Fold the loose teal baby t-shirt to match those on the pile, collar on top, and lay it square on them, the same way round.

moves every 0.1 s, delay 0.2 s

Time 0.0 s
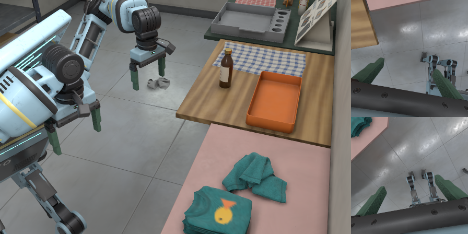C536 R438654431501600500433500426110e383635391 L477666524500600501433501426110e432626584

hold
B502502501
B506506505
B512513511
B518519516
B523524520
B528529524
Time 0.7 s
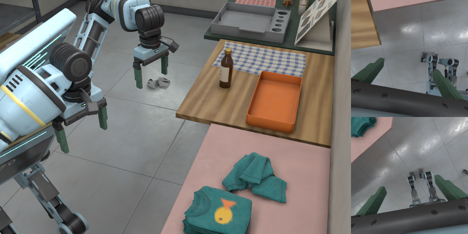C536 R444654433501600500434500425110e389635392 L481666527501600501435501424110e434626585

B531533527
B532534528
B533535529
B532535529
B531534527
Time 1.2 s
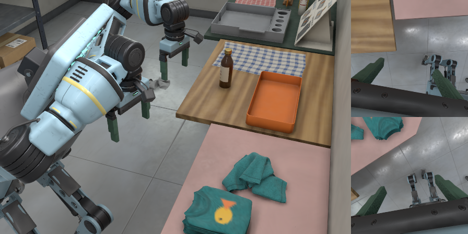C536 R474654445501600500442500419110e420635398 L501666542500600501442501418110e447626595

B529531525
B525526522
B520521518
B515516513
B510510509
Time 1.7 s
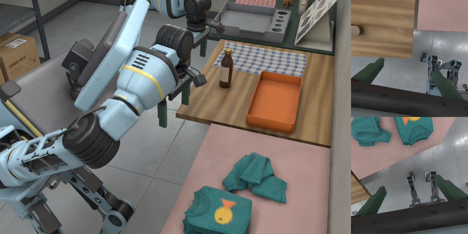C536 R501654460500600500450500413110e453635409 L518667559500600501450501413110e460626607

hold
hold
hold
hold
hold
